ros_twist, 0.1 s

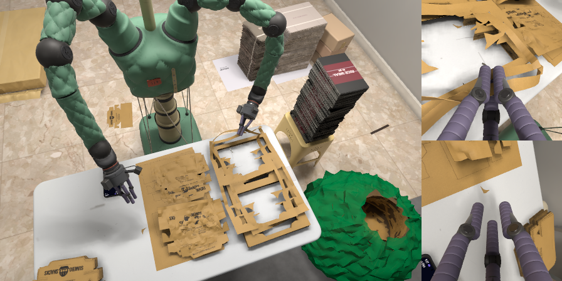R 665 -257 899, 66 21 -72, 69 23 69, 23. L 458 303 819, 69 -64 -34, -28 -67 69, 5. Camera 1064 -86 1989, -45 18 -87, 30 95 4

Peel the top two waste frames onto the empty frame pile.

right_twist: {linear: {x: 0.000, y: 0.000, z: 0.000}, angular: {x: 0.00, y: 0.00, z: 0.00}}
right_gripper: {position: 0.023}
left_twist: {linear: {x: 0.053, y: -0.001, z: -0.014}, angular: {x: 0.02, y: 0.23, z: 0.00}}
left_gripper: {position: 0.000}
